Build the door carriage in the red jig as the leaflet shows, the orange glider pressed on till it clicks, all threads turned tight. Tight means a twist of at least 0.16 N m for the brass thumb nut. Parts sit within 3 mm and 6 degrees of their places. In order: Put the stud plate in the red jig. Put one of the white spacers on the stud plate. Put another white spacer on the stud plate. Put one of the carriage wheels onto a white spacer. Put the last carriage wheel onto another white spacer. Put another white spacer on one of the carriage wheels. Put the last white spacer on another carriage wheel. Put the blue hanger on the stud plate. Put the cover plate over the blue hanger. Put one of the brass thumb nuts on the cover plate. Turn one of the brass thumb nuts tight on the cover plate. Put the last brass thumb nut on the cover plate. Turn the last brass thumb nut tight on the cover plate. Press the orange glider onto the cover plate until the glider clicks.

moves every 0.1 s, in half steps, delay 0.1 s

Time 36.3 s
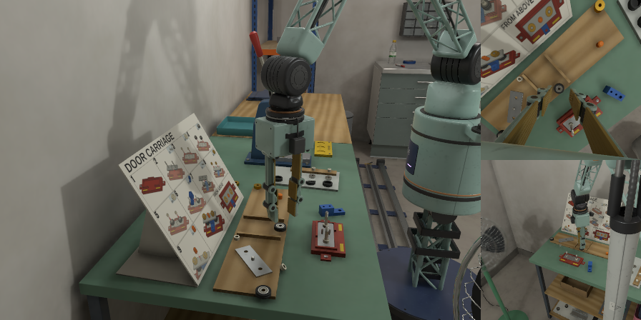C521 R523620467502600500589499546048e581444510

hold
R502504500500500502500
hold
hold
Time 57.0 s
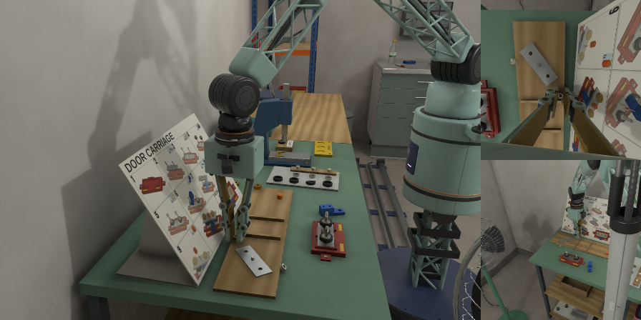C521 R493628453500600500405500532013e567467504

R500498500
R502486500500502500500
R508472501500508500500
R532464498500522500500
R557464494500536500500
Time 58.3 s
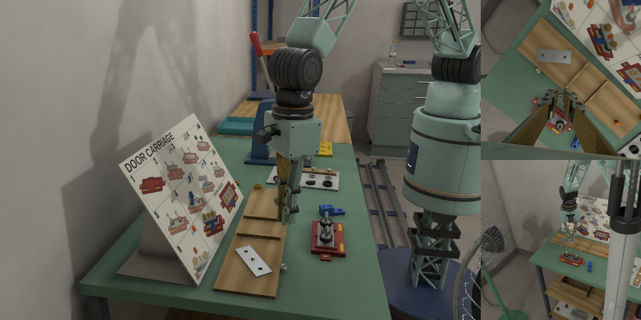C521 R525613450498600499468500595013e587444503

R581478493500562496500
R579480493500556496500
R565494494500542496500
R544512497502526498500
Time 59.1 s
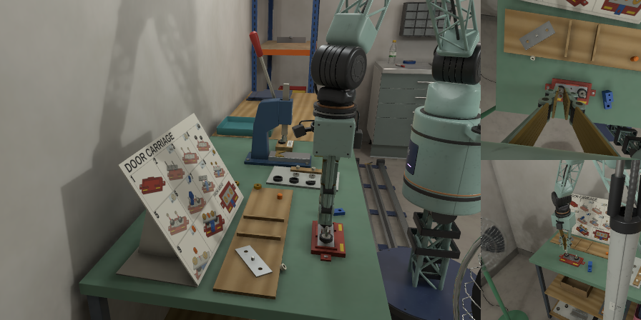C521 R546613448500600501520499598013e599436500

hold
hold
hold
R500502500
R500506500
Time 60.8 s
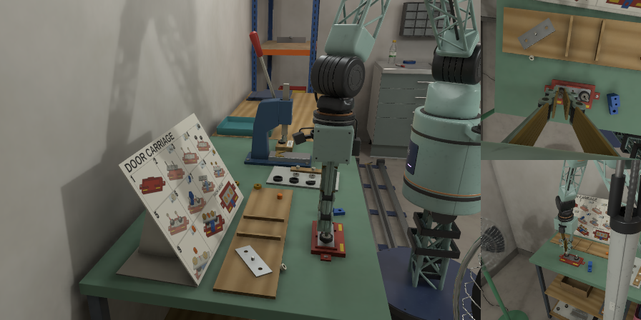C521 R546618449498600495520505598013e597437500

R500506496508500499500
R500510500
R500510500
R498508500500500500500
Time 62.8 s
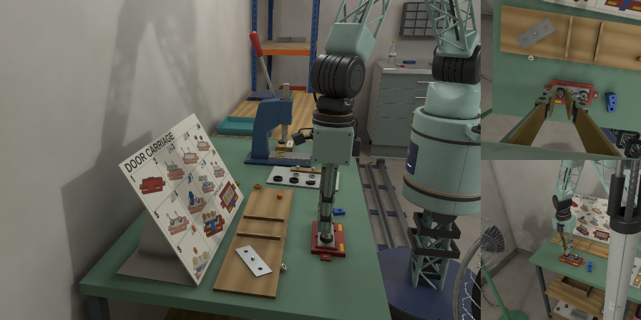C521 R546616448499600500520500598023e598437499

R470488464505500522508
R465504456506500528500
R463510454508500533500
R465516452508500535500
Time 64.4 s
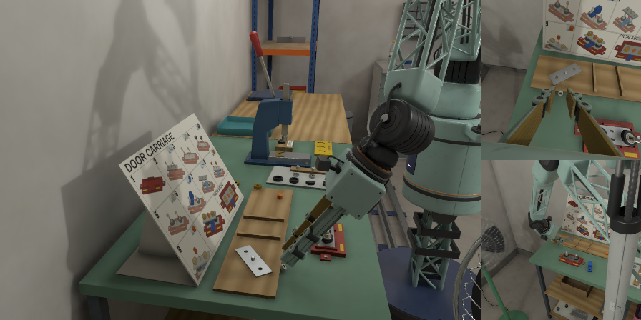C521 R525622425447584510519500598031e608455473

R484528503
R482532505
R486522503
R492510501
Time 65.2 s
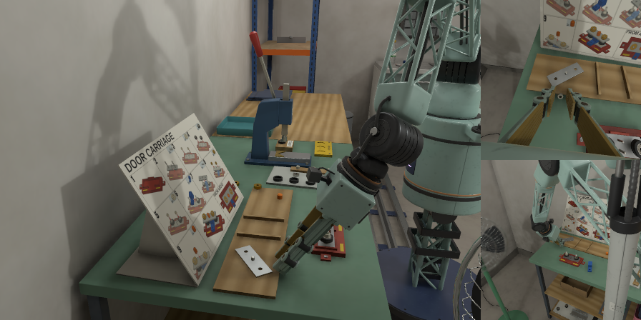C521 R521628426447584511520500598025e605460472

hold
hold
R500498500
R504488500
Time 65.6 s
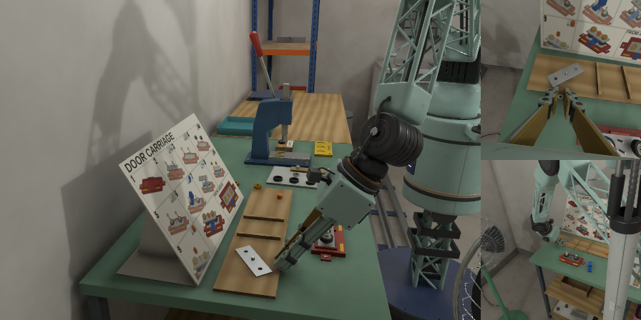C521 R521628426447584510520500598013e605460472

R510476505500500496500
R521468521499500490500
R532466540497500482500
R537468554496500474500
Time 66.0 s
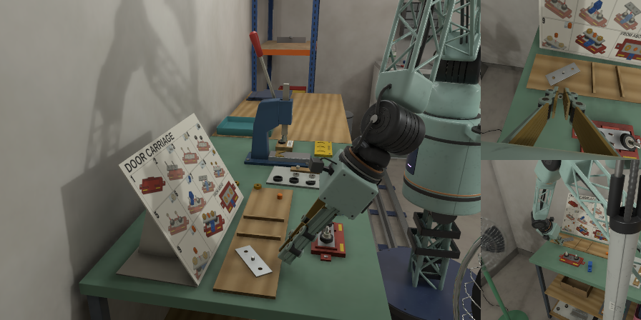C521 R524623429450586510519500598013e606455475

R538472561494500466500
R536478562494502462500
R536478558494502464500
R533480554494500464500
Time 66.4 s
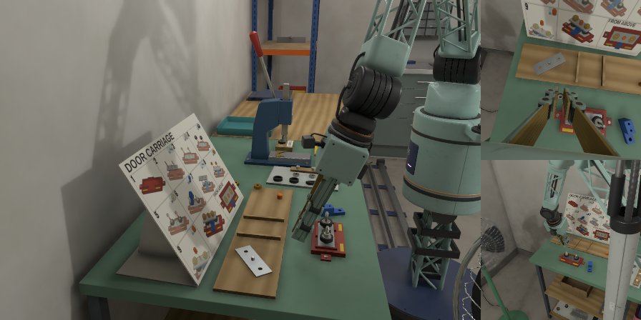C521 R532617441469595505519501598013e604443488

R533480554496500464500
R536476560494500462500
R542474565493500459500
R542472565492500461500
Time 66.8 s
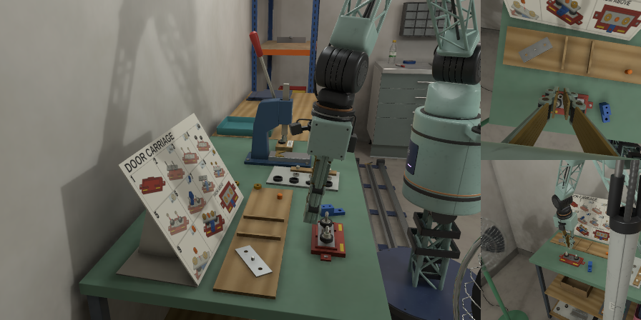C521 R540613453491600501519500598013e599435500

R540476561494500466500
R533492548498500474500
R522512535499500480500
R511524519
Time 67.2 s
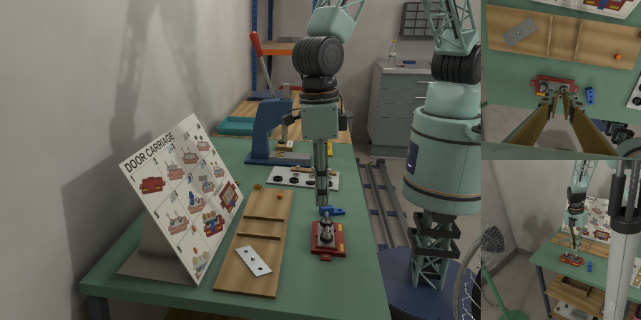C521 R548609464511599497519501598013e594431512

R503522508
R502512500
hold
hold
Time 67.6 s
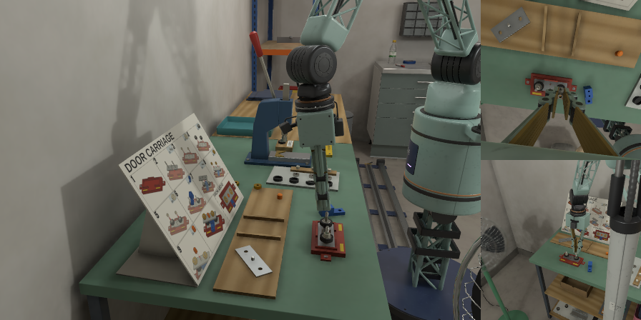C521 R549613466515599497519500598013e591434512

hold
hold
R500502500
R500504500500500502500
R500506500500500504500
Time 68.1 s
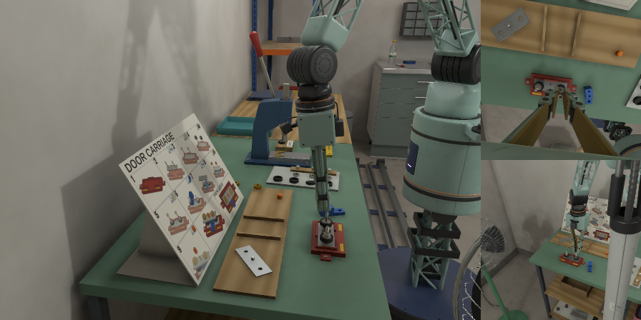C521 R549613466514599497519500598013e591434511

R500506500
R500508500
R500510500
R500510500498500500500
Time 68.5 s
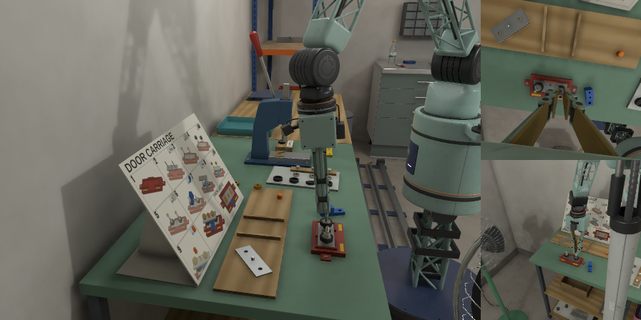C521 R549615466513599497519500598013e591434511

R500508502496500502500
R500508504494500502500
R502510504494500502500
R500510504
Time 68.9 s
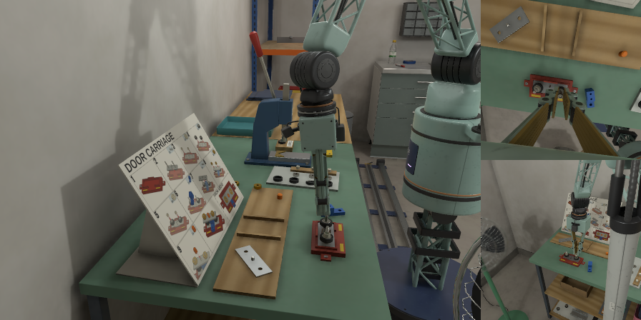C521 R549617466512599494519503598013e590435511

R502510502498500500500
R500512498502500498500
R500514496508500499500
R500512496510500499500
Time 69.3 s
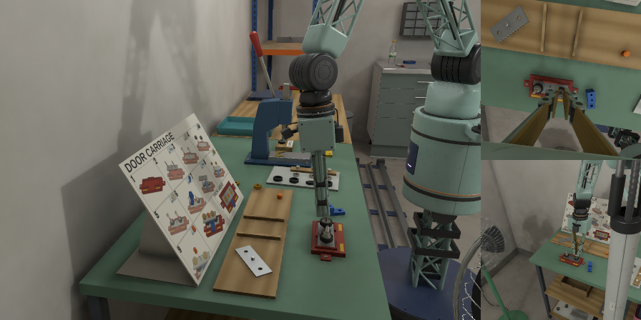C521 R549618466513599493519504598013e589435512

R500500500498500502500
hold
hold
hold
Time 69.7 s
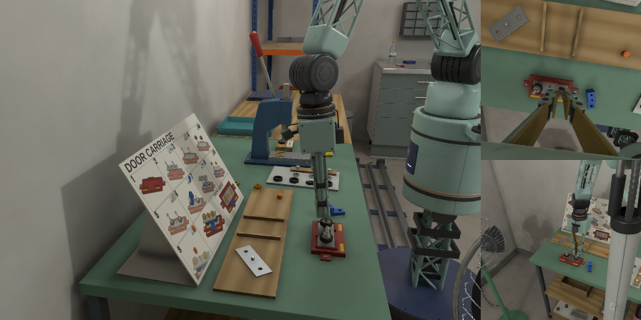C521 R549618466512599493519504598013e589436511

hold
hold
hold
R498502502502500500500
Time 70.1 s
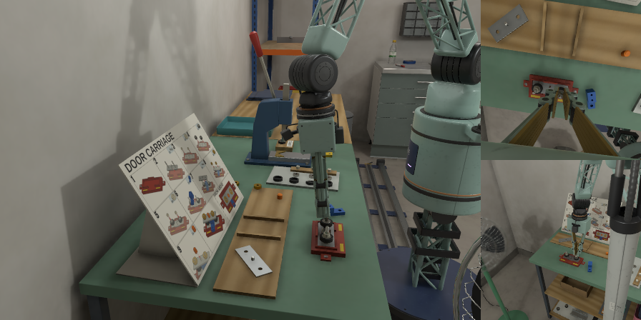C521 R549618466513599494519504598013e589436511

R498502504504500498500
R498502502
R500502498
R502502498
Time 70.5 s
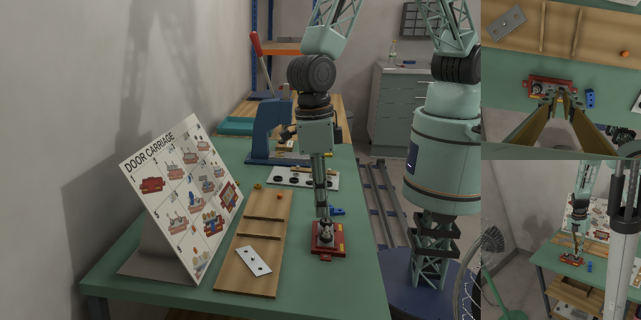C521 R548618467514599496519502598013e588436511

R504502500
hold
R502502502
hold
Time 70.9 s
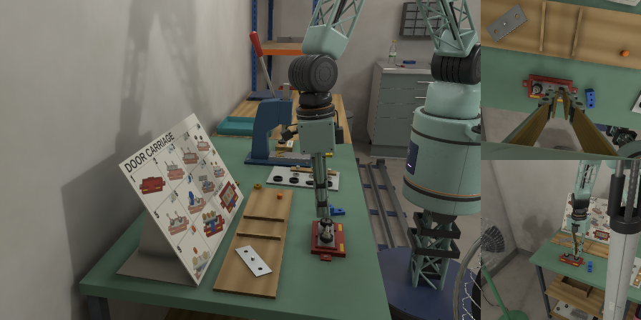C521 R549618467513599495519502598013e589436511

R500502504
R498502502
hold
R500504500
R500506500
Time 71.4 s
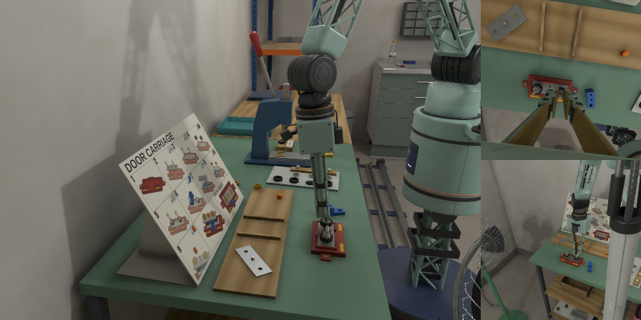C521 R549618467514599495519502598013e589436511

hold
R500510500
hold
R500500500500500500500
hold
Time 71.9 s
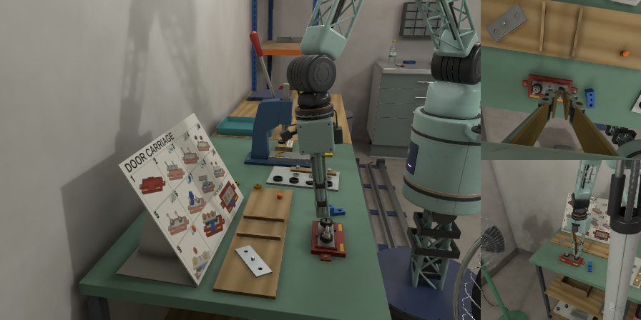C521 R549618467514599495519502598013e588437511

hold
hold
hold
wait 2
R500502502502500502500
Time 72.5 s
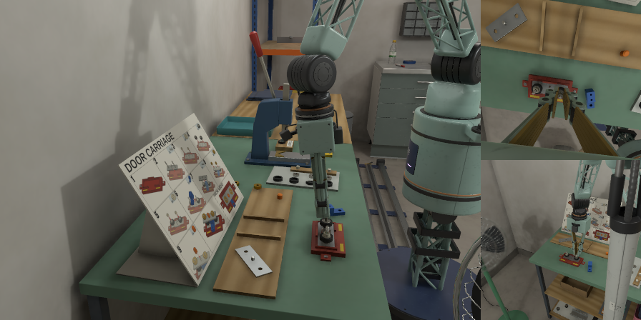C521 R549618467514599495519502598013e589436511

R498502502504500502500
R500504500
hold
R502504498
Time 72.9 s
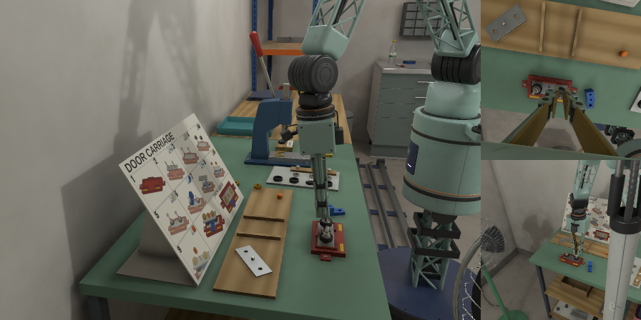C521 R548618467513599497519500598013e589437510

R502504500
R504504500
R504504502
R502504504
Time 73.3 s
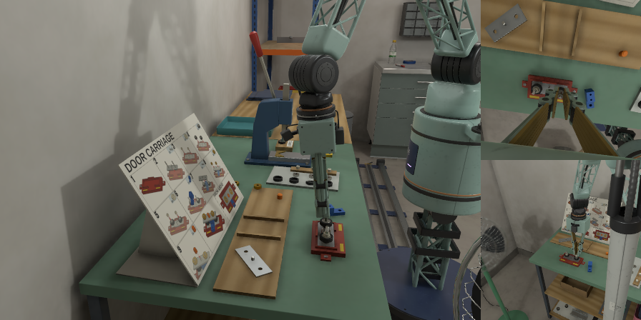C521 R549618467513599497519501598013e589436510

hold
R500504504
R498504502
R500506502
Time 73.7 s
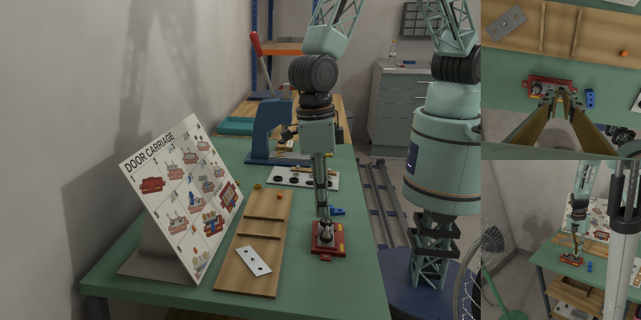C521 R549618467513599496519501598013e589436510

hold
R502508500
R502510500
R502512502
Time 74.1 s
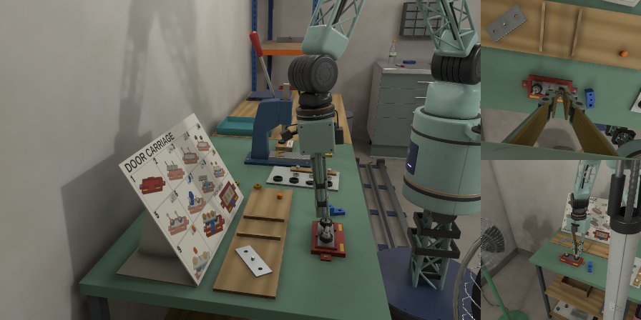C521 R548618467513599497519501598013e589436510

R500500500
hold
hold
hold
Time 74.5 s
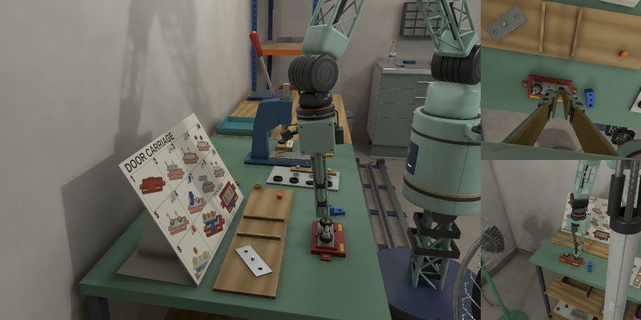C521 R548618467513599497519501598013e589436510

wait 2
R500502502
hold
R498504502
R500504500
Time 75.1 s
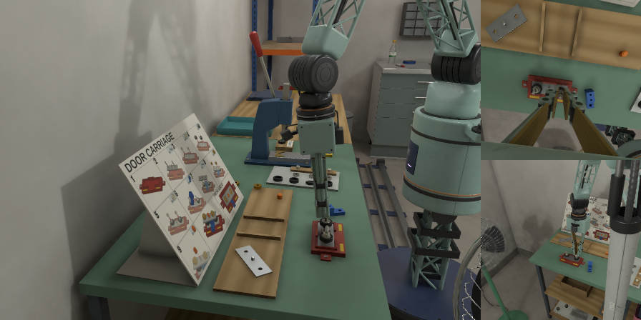C521 R548618467513599497519501598013e589436510

R500504498
R502504498
R504504500
hold
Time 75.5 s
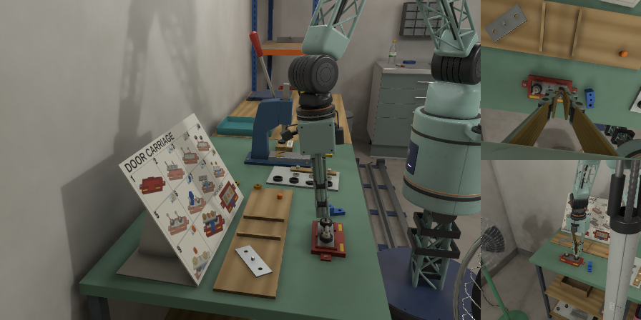C521 R548618467513599497519500598013e589437510

R502504504
R500504504
hold
R498504502
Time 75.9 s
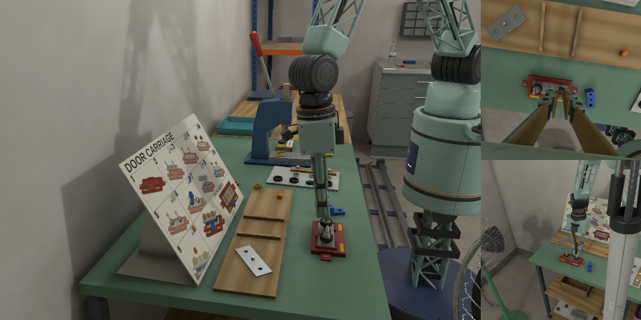C521 R549618467513599496519501598013e589436510

hold
R500506500
hold
R500508502
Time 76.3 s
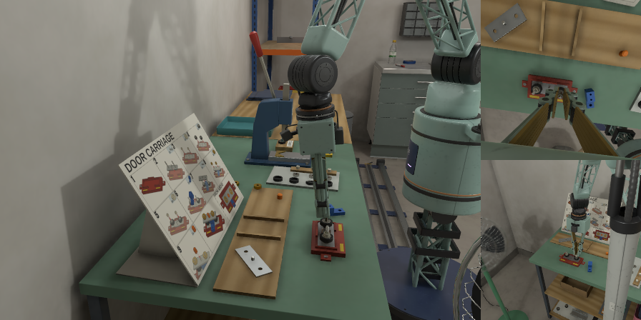C521 R549618467513599497519501598013e589437510

R500510502
R500512502
R500500500
hold
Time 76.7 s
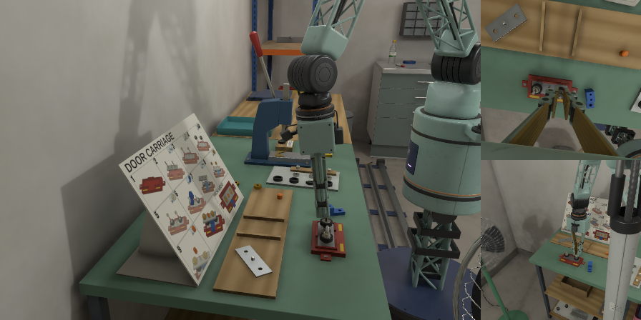C521 R549618467514599497519501598013e589437510

hold
hold
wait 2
R500502502
R498502502
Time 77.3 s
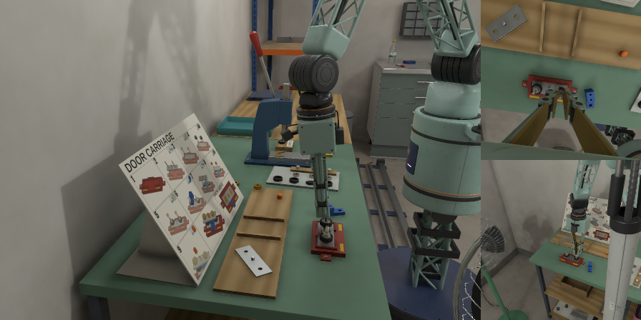C521 R549618467513599497519501598013e589436510

R498504502502502500500
R498504498
R500504498
R502504498
